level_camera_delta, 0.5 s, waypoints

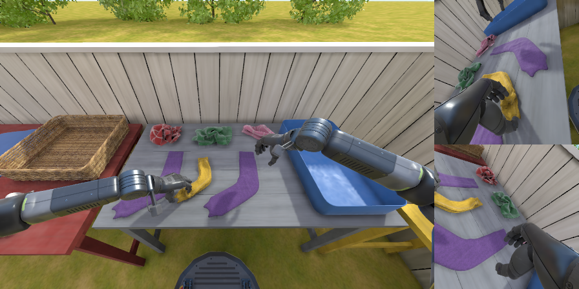R 192 453 375, 0 100 0, -50 0 87, 50, tips 15 14 125, 21 80 125, 4 79 125, -13 80 122, -27 82 109. L -152 576 274, 2 100 2, -77 3 -64, 55, tips 15 -12 124, 21 -82 125, 4 -82 125, -13 -82 122, -27 -84 110. Base. Head 0 43. Camera 1386, 0 71 70, 100 0 0

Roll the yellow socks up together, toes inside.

R500500500500500500501t500500500m500500500l500500500 L491501493503500496500t500501499i500501500m500500500r500500500l500500500 B500500500
